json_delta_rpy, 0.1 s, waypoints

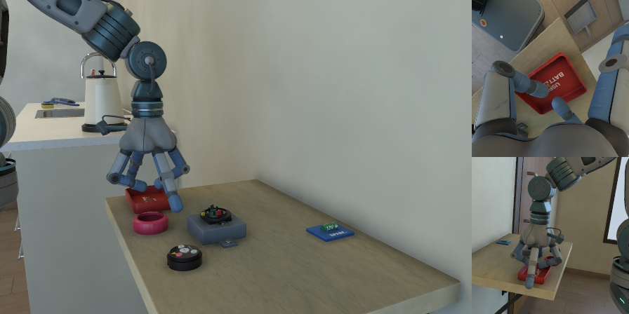R 450 34 16, 0 0 -100, 100 -9 0, 15, tips 0 -17 127, 124 0 138, 0 17 127, -124 0 138. Base. Camera 127 -651 250, 60 77 -21, 79 -62 0

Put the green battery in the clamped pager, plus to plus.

{"arm": {"position": {"x": 19.1, "y": -40.4, "z": 60.0}, "rotation": {"roll": -0.1, "pitch": -0.4, "yaw": 0.7}, "thumb": {"thumb_x": 0.0, "thumb_y": -0.1, "thumb_z": -0.1}, "index": {"index_x": -1.7, "index_y": 0.0, "index_z": 1.3}, "middle": {"middle_x": 0.0, "middle_y": -0.8, "middle_z": -0.1}, "ring": {"ring_x": -0.1, "ring_y": 0.0, "ring_z": 0.3}}, "base": {"forward": -0.1, "left": 0.0, "turn_left": 0.0}}
